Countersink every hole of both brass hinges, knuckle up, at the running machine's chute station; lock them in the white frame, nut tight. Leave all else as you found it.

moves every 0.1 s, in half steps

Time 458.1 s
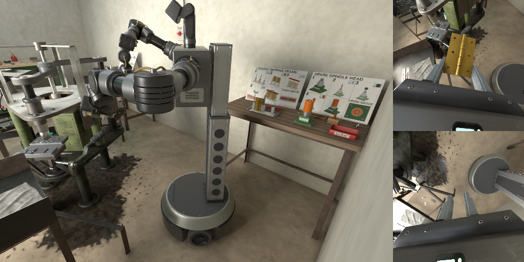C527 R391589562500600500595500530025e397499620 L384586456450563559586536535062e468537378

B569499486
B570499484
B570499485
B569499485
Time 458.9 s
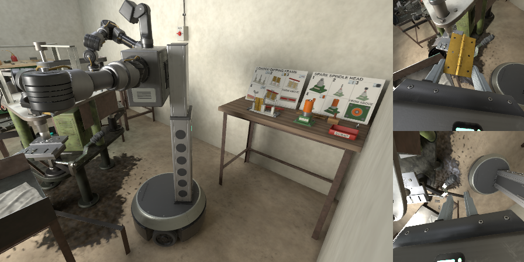C527 R339590571500600500598500522025e351499628 L323586466455564563589536528062e401537381

B533500493
B522500495
B512500496
hold
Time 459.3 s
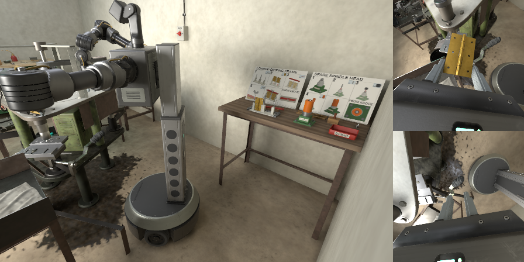C527 R329590573501600500598500520025e341499630 L311586468456564563590535527062e388537382

hold
hold
hold
hold
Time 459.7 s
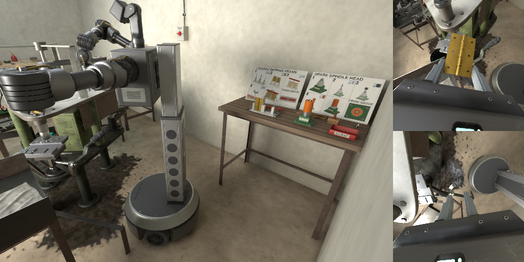C527 R330589573500600500598500520025e342499630 L312586468456563563589536527062e389537382

hold
hold
hold
hold
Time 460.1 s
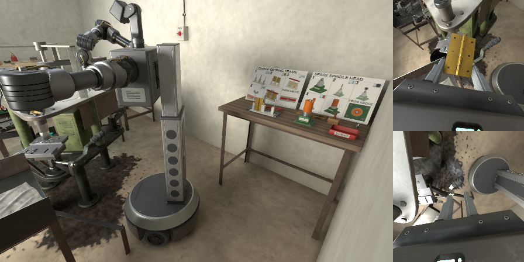C527 R330589573500600500598500520025e342499630 L312586468456564563590536527062e389537382

hold
hold
hold
hold
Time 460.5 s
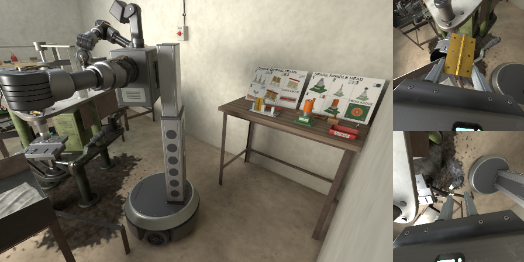C527 R330590573500600500598500520025e342499630 L312586468456564563590536527062e389537382

hold
hold
hold
hold
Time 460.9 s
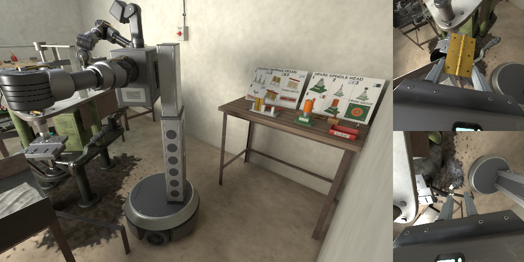C527 R330590573500600500598500520025e342499630 L312586468456564563590536527062e389537382

hold
hold
R503518506498506500500 L501512514502496498500
R505540510498516500500 L501528530504490496500
